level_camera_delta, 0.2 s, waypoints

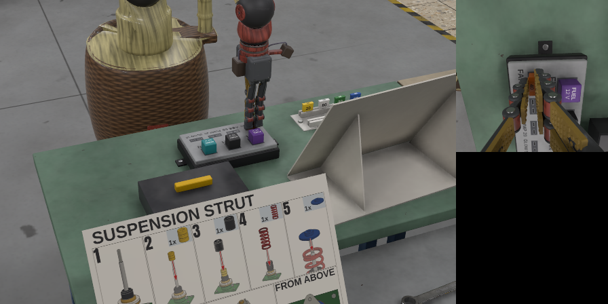R 56 857 1434, -1 100 2, 37 2 -93, 8. Camera 1745, 0 55 83, 100 0 0

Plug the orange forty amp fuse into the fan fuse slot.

R500499499500500499515
